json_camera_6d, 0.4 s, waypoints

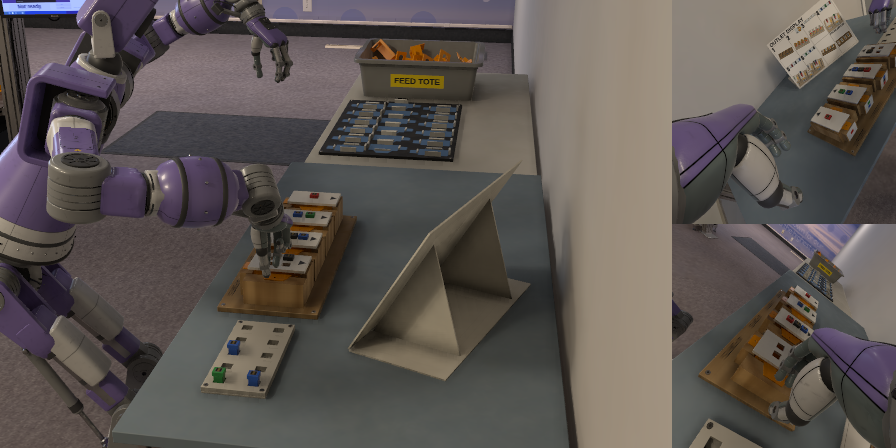R -126 77 1681, 1 91 42, 17 -41 89, 26, tips 15 26 124, 24 68 125, 6 68 125, -10 41 66. L -163 -368 2212, 0 92 39, -81 -23 54, 48, tips 15 -15 125, 24 -78 125, 6 -79 125, -10 -40 67. Base. Camera 843, 0 -92 -39
{"right": {"position": [-0.126, 0.077, 1.681], "rotation": [-0.985, -0.063, 0.162, 0.174, -0.414, 0.893], "gripper": 0.026, "thumb": [0.015, 0.026, 0.124], "index": [0.024, 0.068, 0.125], "middle": [0.006, 0.068, 0.125], "ring": [-0.010, 0.041, 0.066]}, "left": {"position": [-0.163, -0.368, 2.212], "rotation": [-0.589, 0.318, -0.743, -0.808, -0.228, 0.543], "gripper": 0.048, "thumb": [0.015, -0.015, 0.125], "index": [0.024, -0.078, 0.125], "middle": [0.006, -0.079, 0.125], "ring": [-0.010, -0.040, 0.067]}, "base": [0.000, 0.000, 0.000]}

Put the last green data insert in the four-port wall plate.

{"right": {"position": [-0.170, 0.149, 1.549], "rotation": [-0.985, -0.068, 0.161, 0.175, -0.450, 0.876], "gripper": 0.027, "thumb": [0.015, 0.026, 0.124], "index": [0.024, 0.067, 0.125], "middle": [0.006, 0.068, 0.125], "ring": [-0.010, 0.041, 0.065]}, "left": {"position": [-0.163, -0.368, 2.212], "rotation": [-0.588, 0.318, -0.743, -0.809, -0.229, 0.542], "gripper": 0.049, "thumb": [0.014, -0.015, 0.125], "index": [0.024, -0.079, 0.125], "middle": [0.006, -0.079, 0.125], "ring": [-0.010, -0.040, 0.067]}, "base": [0.000, 0.000, 0.000]}
